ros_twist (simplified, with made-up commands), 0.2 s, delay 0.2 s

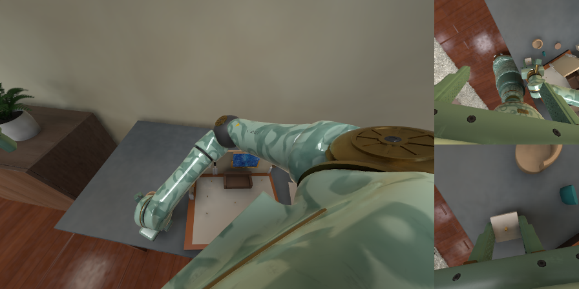R 354 2 33, 23 9 -97, 40 -92 1, 37. L 435 152 471, 0 0 -100, 0 -100 0, 110. Base. Head -41 49. Camera 101 -51 649, 50 -43 -75, -65 -76 0

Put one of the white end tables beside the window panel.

right_twist: {linear: {x: -0.007, y: -0.018, z: 0.104}, angular: {x: 0.00, y: 0.00, z: -0.13}}
right_gripper: {position: 0.027}
left_twist: {linear: {x: 0.000, y: 0.000, z: 0.000}, angular: {x: 0.00, y: 0.00, z: 0.00}}
left_gripper: {position: 0.110}
cmd_vel: {linear: {x: 0.000, y: 0.000}, angular: {z: 0.00}}
head: {pan: 0.00, tilt: 0.00}
